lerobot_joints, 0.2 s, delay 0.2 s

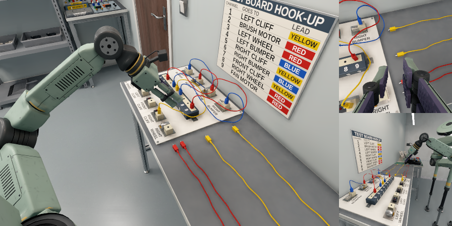R joints -94 96 56 107 64 81 11, 663 202 208, 54 -34 -77, -54 -84 0, 22. Torso joints 584. Base. Camera 337 -190 593, 46 59 -66, 77 -64 -4
{"j1.pos": -93.9, "j2.pos": 95.7, "j3.pos": 56.1, "j4.pos": 107.1, "j5.pos": 64.4, "j6.pos": 81.2, "j7.pos": 11.5, "grip.pos": 18, "t1.pos": 584.3, "forward.pos": 0.0, "left.pos": 0.0, "turn_left.pos": 0.0}

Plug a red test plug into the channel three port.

{"j1.pos": -84.0, "j2.pos": 103.2, "j3.pos": 57.9, "j4.pos": 97.5, "j5.pos": 58.4, "j6.pos": 98.6, "j7.pos": 27.9, "grip.pos": 18, "t1.pos": 584.2, "forward.pos": 0.0, "left.pos": 0.0, "turn_left.pos": 0.0}
